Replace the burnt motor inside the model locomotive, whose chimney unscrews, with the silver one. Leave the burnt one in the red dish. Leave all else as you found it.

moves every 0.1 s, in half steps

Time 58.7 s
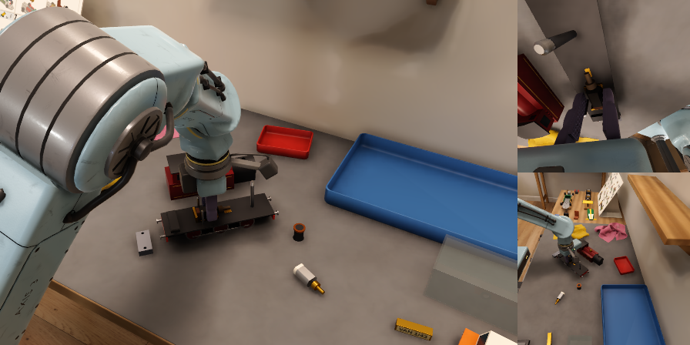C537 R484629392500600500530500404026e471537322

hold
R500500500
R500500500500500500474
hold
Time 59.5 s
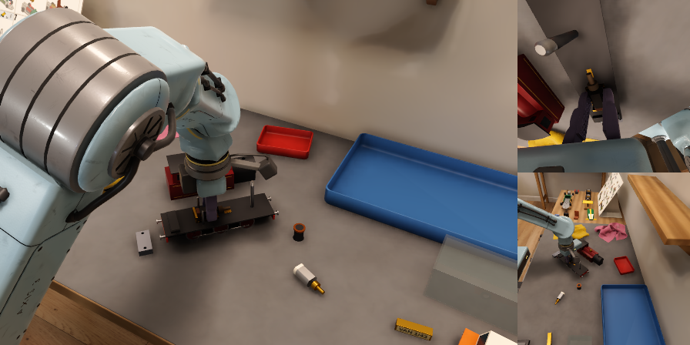C537 R484629392500600500530500404019e471537322

R500482500
R501464503
R504454510503502497500
R514456525509506493500
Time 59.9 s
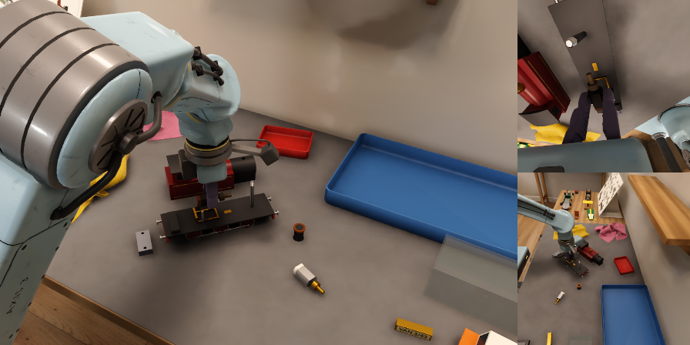C537 R485622394501600502528502404019e469535321

R525470546517512490500
R535484568525518486500
R542492579532520485500
R542492579534520484500
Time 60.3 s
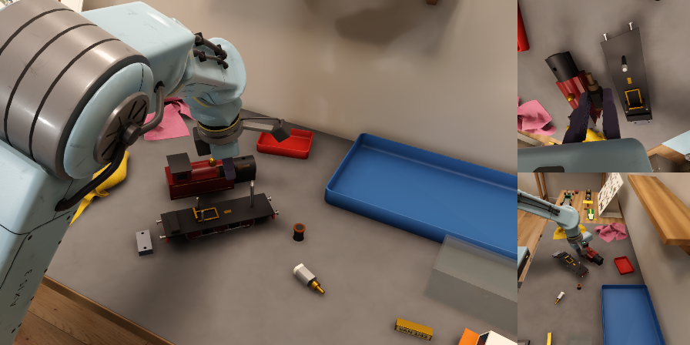C537 R492618406511598517518515403019e468536324

R547494588533522487500
R550496595532524491500
R552500598528526500500
R549504599520524508500e541556559
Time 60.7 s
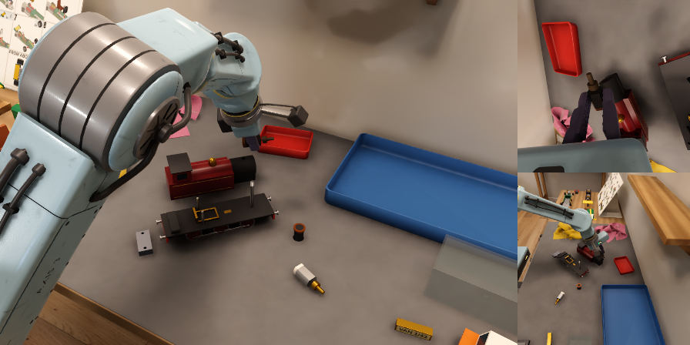C537 R503617429521591537499538407019e472542334

R551512600514524514500
R550516597508522518500
R544522589505520521500
R538528578503518520500
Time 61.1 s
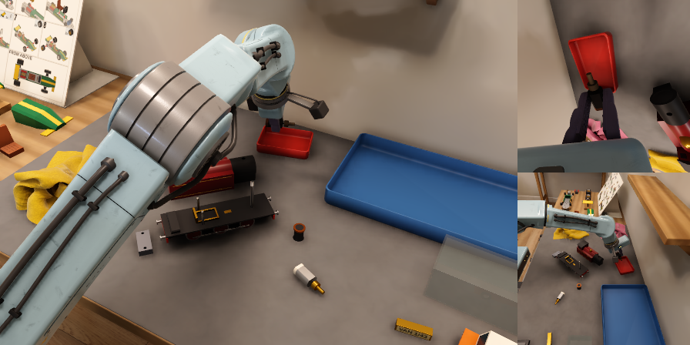C537 R514622449513591539478541411019e481559350

R523534550502512512500
R511534522502506505500
R504522506
R502510501500500500500
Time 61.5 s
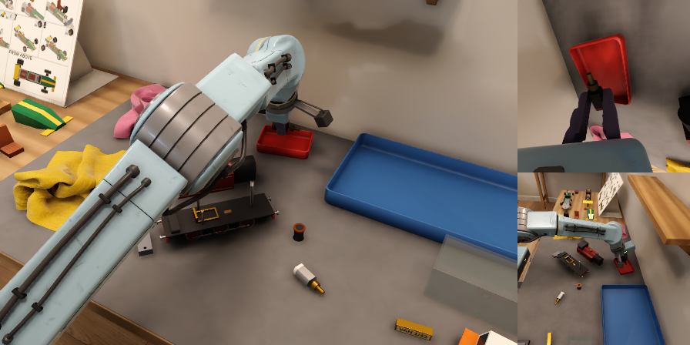C537 R516627454511591539473541413019e483568357

hold
hold
hold
R501518503
R503536503
